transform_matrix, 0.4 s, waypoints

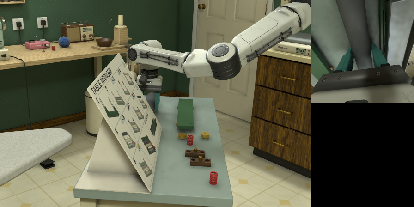R 846 184 20, 0 0 -100, 88 47 0, 51. Base. Camera 76 1376 517, 50 -80 -32, -84 -53 2
matrix: -0.466 0.885 0.000 0.846 0.885 0.466 -0.002 0.184 -0.002 -0.001 -1.000 0.020; gripper: 0.051
base: 0.000 0.000 0.000

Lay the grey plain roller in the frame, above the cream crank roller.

matrix: -0.466 0.885 0.000 0.847 0.885 0.466 -0.002 0.184 -0.002 -0.001 -1.000 0.023; gripper: 0.027
